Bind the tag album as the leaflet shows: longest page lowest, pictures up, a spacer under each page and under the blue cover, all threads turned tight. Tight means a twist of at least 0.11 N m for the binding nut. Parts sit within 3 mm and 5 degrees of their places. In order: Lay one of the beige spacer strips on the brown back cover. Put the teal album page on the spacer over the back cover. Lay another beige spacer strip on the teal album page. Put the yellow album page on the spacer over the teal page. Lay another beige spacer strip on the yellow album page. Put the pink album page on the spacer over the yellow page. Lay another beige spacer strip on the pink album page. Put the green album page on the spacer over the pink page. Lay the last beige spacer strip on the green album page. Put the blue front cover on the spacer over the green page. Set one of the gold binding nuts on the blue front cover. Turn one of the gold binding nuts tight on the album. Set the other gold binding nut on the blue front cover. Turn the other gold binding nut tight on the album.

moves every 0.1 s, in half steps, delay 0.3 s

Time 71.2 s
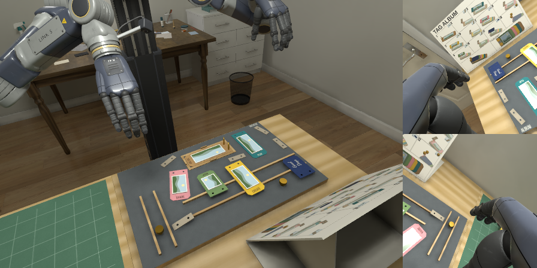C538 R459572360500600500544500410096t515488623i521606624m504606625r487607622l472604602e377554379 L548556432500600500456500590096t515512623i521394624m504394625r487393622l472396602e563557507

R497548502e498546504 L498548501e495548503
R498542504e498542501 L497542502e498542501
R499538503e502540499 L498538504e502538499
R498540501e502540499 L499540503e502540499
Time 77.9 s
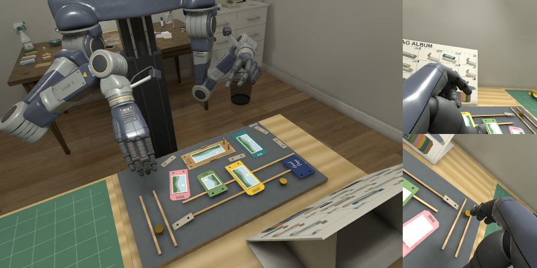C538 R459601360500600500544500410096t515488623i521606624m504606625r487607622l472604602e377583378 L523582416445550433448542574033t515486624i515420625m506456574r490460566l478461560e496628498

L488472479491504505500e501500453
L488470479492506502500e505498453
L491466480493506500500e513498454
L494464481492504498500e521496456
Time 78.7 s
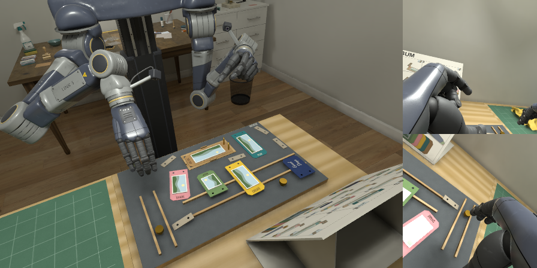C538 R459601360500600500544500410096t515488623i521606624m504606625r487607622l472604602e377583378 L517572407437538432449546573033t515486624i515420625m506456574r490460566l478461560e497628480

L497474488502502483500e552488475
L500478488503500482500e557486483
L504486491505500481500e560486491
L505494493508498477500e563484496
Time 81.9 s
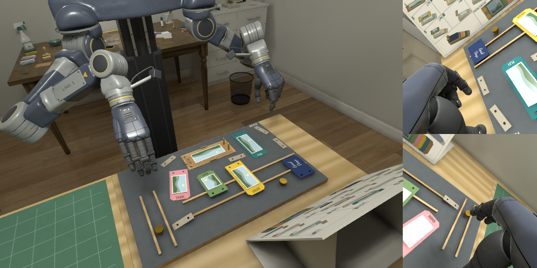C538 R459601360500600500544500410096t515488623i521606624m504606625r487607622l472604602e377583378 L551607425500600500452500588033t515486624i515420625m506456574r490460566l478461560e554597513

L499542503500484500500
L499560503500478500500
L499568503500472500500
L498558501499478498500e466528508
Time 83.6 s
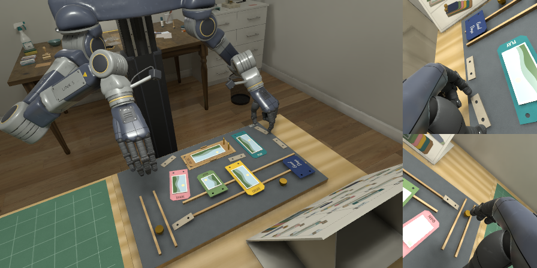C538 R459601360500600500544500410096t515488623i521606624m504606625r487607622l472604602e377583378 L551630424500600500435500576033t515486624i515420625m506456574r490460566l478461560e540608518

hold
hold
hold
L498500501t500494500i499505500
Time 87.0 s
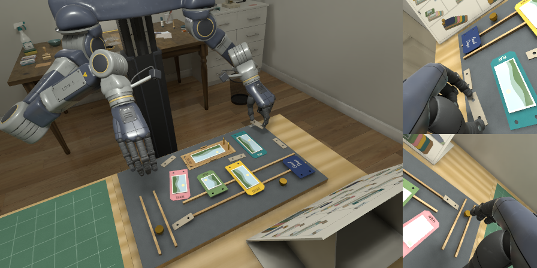C538 R459601360500600500544500410096t515488623i521606624m504606625r487607622l472604602e377583378 L543621420500600500440500580024t515479624i515424626m506456563r490459557l478459551e547607507

L425502458500514500500e500500419
L443506468500508500500e497502442
L463510480498504501500e493502467
L482508492
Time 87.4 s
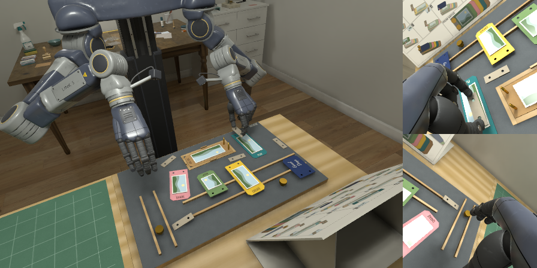C538 R459601360500600500544500410096t515488623i521606624m504606625r487607622l472604602e377583378 L524620408500600501452500588025t515479624i515424626m506455563r490458556l478458551e551607487

hold
L501500502
hold
hold
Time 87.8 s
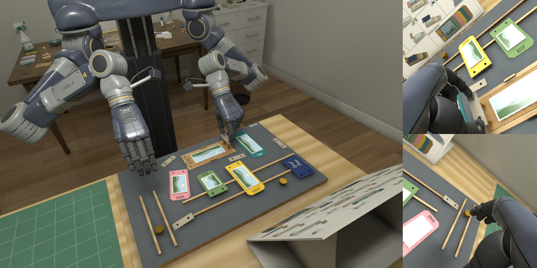C538 R459601360500600500544500410096t515488623i521606624m504606625r487607622l472604602e377583378 L515622402500600500456499590025t515479624i515424626m506455563r490458556l478458551e550607478

hold
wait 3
L502500503496500509500
L506500506492500518500
L507500508490500522500
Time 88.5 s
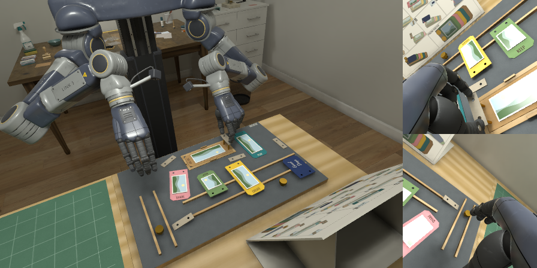C538 R459601360500600500544500410096t515488623i521606624m504606625r487607622l472604602e377583378 L516622402500600500456500590025t515479624i515424626m506455563r490458556l478458551e550607479

L504500507489500520500
L503500505487500521500
L505502504488500523500
L506502506490498522500
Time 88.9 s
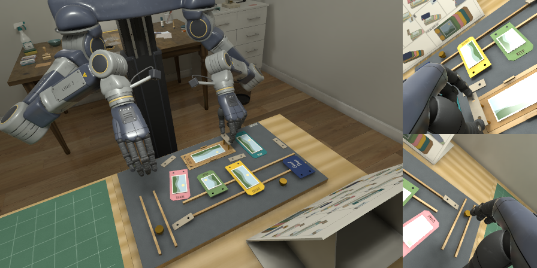C538 R459601360500600500544500410096t515488623i521606624m504606625r487607622l472604602e377583378 L516622403489599496456499590025t515479624i515424626m506455563r490458556l478458551e548610487

L504502507490498519500e475510540
L502502503494500513500
L501506502
L499508503
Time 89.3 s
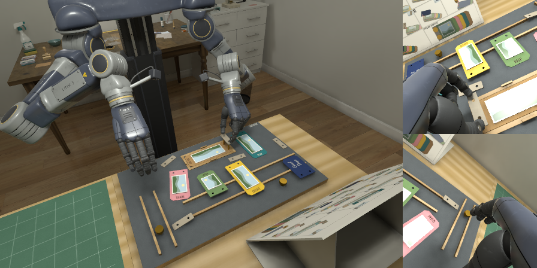C538 R459601360500600500544500410096t515488623i521606624m504606625r487607622l472604602e377583378 L517622403472595487455499590025t515479624i515424626m506455563r490458556l478458551e541615498

L499510503
L499512503
L499516503
L498520501
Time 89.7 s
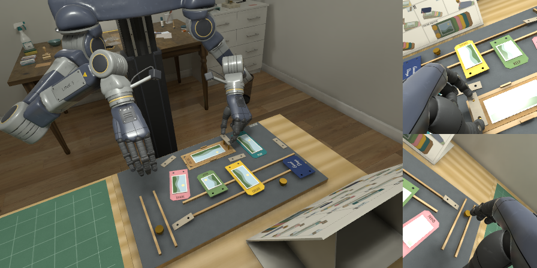C538 R459601360500600500544500410096t515488623i521606624m504606625r487607622l472604602e377583378 L517624404467593484456499590025t515479624i515424626m506455563r490458556l478458551e538615502

L500522500
L499522503
L499518503
L499510503
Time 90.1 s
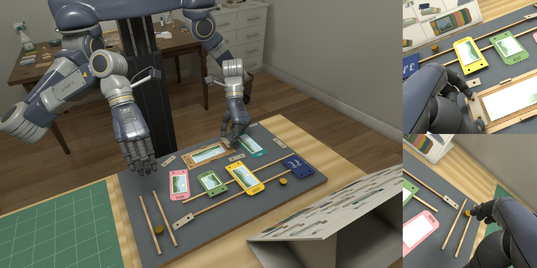C538 R459601360500600500544500410096t515488623i521606624m504606625r487607622l472604602e377583378 L517627404467593484456499590025t515479624i515424626m506455563r490458556l478458551e536616504

hold
hold
hold
hold
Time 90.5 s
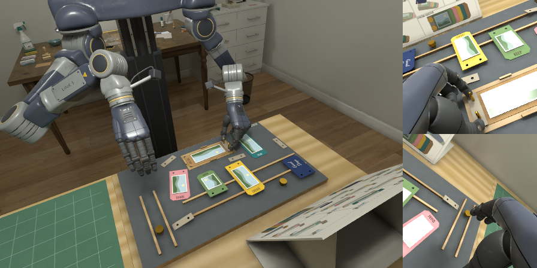C538 R459601360500600500544500410096t515488623i521606624m504606625r487607622l472604602e377583378 L517631404467593484456499590025t515479624i515424626m506455563r490458556l478458551e534617506

Ri501500500r500492501l500499501
Ri502500500m501500500r500462496l502480507
Rm502500500r502438471l505448498
Rm502500500r502448450l507438471
Ri501500500r503476452l505461452
Rl502488464
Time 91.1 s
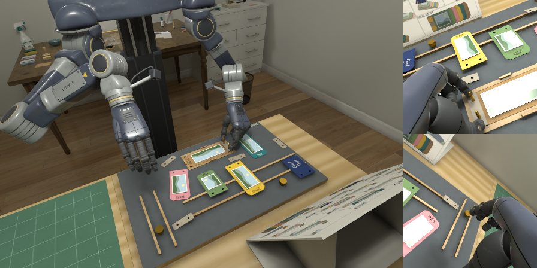C538 R459601360500600500544500410096t515488623i523605624m505606625r487579621l473591608e377583378 L517631404467593484455499590025t515479624i515424626m506455563r490458556l478458551e534617506

Rl500501484
Rr500500498
Rt500508501i500489501m500492500r500500499l500500497 Lt501491499i501508499m500501501l500501501
Rt500512501i500485501m500488500 L500502500t500498499i500503499m500501505r500501504l501502503
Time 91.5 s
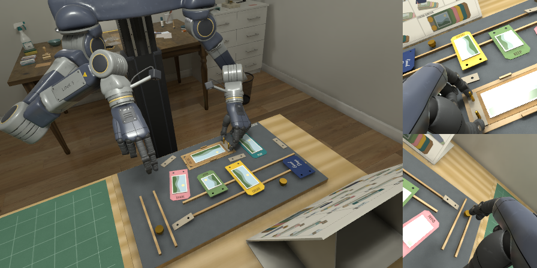C538 R459601360500600500544500410096t515488623i524605624m506606625r490540568l479538563e377583378 L517631404467593484455499590025t515479624i515424626m506455563r490458556l478458551e534617506

Rt500513501i500487500m500488500 Lt500506500i500497500m500502508r500502508l501502506
Rt500512500i500489500m500488500 L499498503t500509500i500495500m500500506
R509502508500496500500t500513500i500489500m500488500 L499496503t500509500i500494500m500500506l500501503
R530508520500488500500t500511500i500495500m500489500 L499494503t500505500m500500505r500500502l500500502
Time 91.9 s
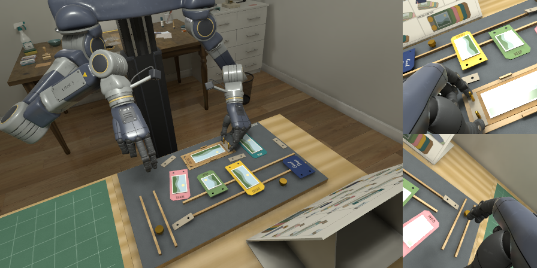C538 R459601360500600500544500410086t515495624i524595626m506599625r490540566l478539560e377583378 L517631404467593484455499590024t515479624i515424625m506456564r490458557l478459552e534617506

R554514534500476500500t500505500i500496500m500495500 L499482503i500499500r500500502
R573520546500464500500t500499500i500499500m500499500e541504488 L498464501r500500502l500500502
R584524553500454500500t500506500i500495500m500497500r500500499l501501499e546502487 L517458506501502497500
R587526556500448500500t500502500i500499500m500498500r499500500l501500500e549504488 L548464519501506495500
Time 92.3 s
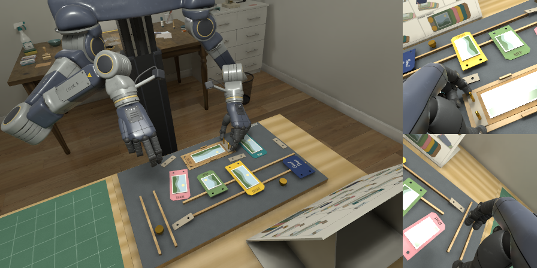C538 R464602363500600500550500413055t515512624i524582625m506583625r490540566l478539560e379584378 L517630404467593484455499589036t515488624i515418625m506456574r490460564l478460557e534617506

R588526558499444498500t500506500i500497500m500496500r500500499e550504490 L574470529504512491500l501500501
R588524558501440497500t500498500i500502500m501500500r500500501e549504493 L592474535506518487500
R587524556502438499500t500498500m500501500e554502494 L599474535506524483500
R586526554501438497500i500502500m500501500e560500496 L599474535505526481500
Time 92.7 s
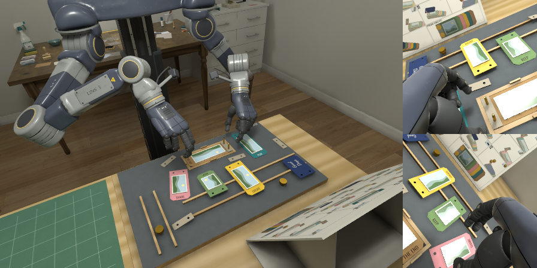C538 R482608374499600500577501436049t515515624i524579625m506580625r490540566l479539559e389584375 L524623406470594486458500591036t515488624i515418625m506456575r490460566l478461559e540614504

R586526554501438497500 L597476536504526479500
R586524554501438497500 L597476536506526478500
R587524556501438497500 L597476536503526477500
R589524555501442497500 L596476535502524480500
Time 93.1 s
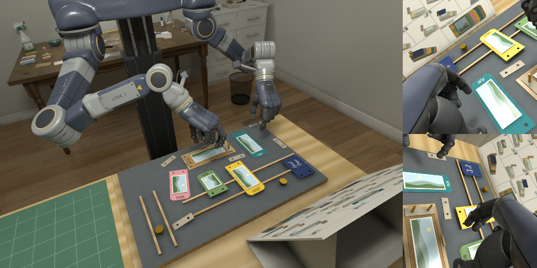C538 R500613385499600500596501472051t515514624i524580625m506580625r490540566l479539560e402584373 L543618413479598494473500596036t515488624i515419625m506456575r490460566l479461560e550603511

R588524553499448498500e592490519 L588478533502520483500e518464515
R584524551499454498500e591488526 L573480530500514488500e514470513
R569524544501466497500e577494530 L547486521e508482507
R548522532501480497500 L518494508501502497500
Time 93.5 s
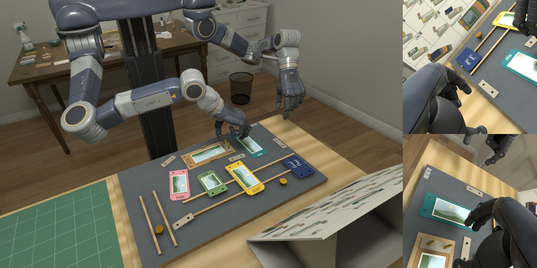C538 R522620398499600500597501523052t515513624i524580625m506580625r490540566l479539560e420583375 L568612422496600500493500600036t515488624i515418625m506456575r490460566l479461560e555594516

R527516519501490497500
R509508508
hold
R497498499
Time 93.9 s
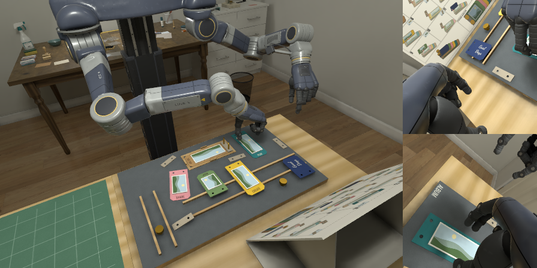C538 R536625406499600500590501544052t515513624i524580625m506580625r490540566l479539560e437582380 L578611425500600500498500600036t515488624i515419625m506456575r490460566l479461560e557590518

hold
L498498501
hold
R496496500 L496496500
hold
R497498502
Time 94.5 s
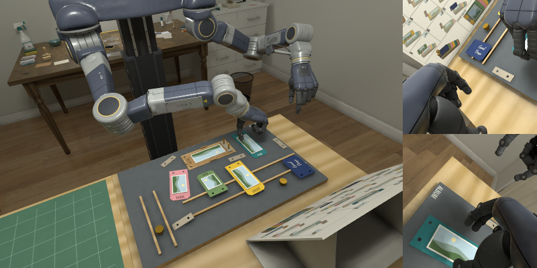C538 R537626407500600500590500544052t515513624i524580625m506580625r490540566l479539560e438582381 L578610425500600500498500600036t515488624i515418625m506456575r490460566l479461560e557590518

hold
hold
R497510499
R496520498
R496522498
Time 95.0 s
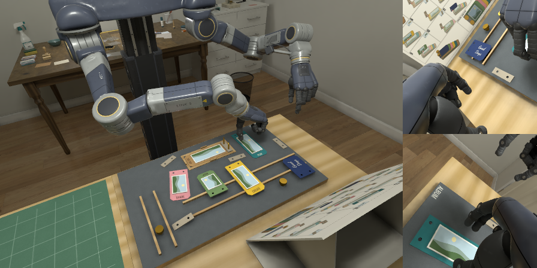C538 R536625407500600500590500544052t515513624i524580625m506580625r490540566l479539560e438582381 L577610425500600500498500600036t515488624i515419625m506456575r490460566l479461560e557590518

R498520497497500499500
R497518499
R498514501
R498510501
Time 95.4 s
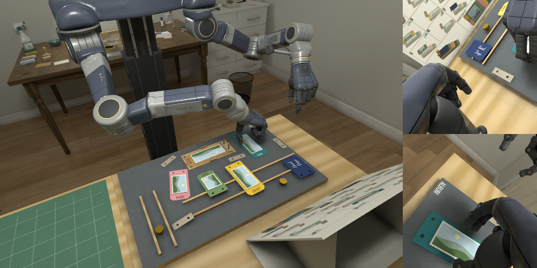C538 R536630406500600500590500544052t515513624i524580625m506580625r490540566l479539560e438584382 L577610425500600500498500600036t515488624i515419625m506456575r490460566l479461560e557590518

hold
R496500500
hold
hold
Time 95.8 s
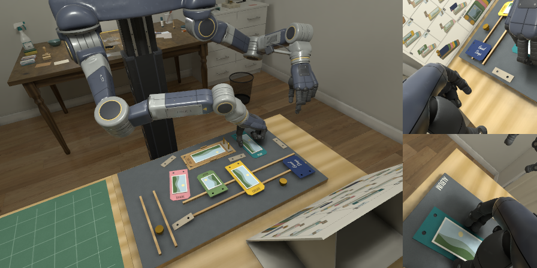C538 R536633406500600499590500544052t515513624i524580625m506580625r490540566l479539560e438586383 L577610425500600500498500600036t515488624i515418625m506456575r490460566l479461560e557590518

R498500501
Rt500505500i500496500m500496500
Ri500495500m500495500
R498502501t500505500i500495500m500495500
Rt500505500i500495500m500495500
Ri500495500m500495500
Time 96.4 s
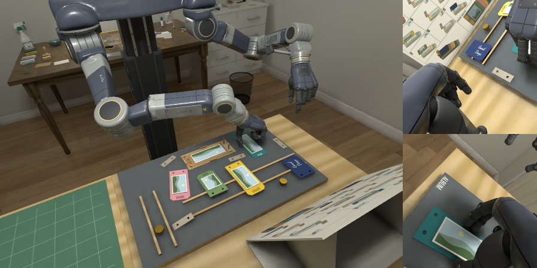C538 R536633406500600499590500544050t515514624i524580625m506580625r490540566l479539560e437586383 L577610425500600500498500600036t515488624i515419625m506456575r490460566l479461560e557590518

Rt500501500i500495500m500494500
Rt500499500i500494500
Rt500501500i500499500m500499500
Rt500508499i500497499m500497499r500500499l500501499
